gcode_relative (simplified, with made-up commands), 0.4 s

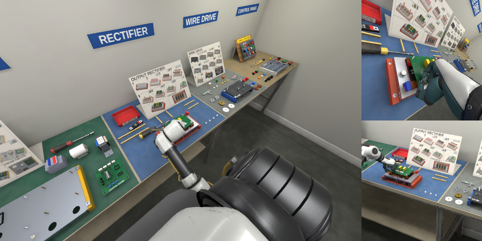R 424 -313 80, 6 -6 -100, 74 -66 9, 7, tips 17 32 106, 18 63 108, 6 44 74, -10 40 66, -21 39 59. Base. Head -39 48. Camera 52 -52 698, 52 -42 -74, -63 -77 0

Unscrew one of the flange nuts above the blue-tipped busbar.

G91 G1 X-0.6 Y-0.2 Z0.2 A0.0 B0.0 C0.0 S1.4
M100 (thumb) 0.2 2.1 0.2
M100 (index) 1.1 -5.9 0.2
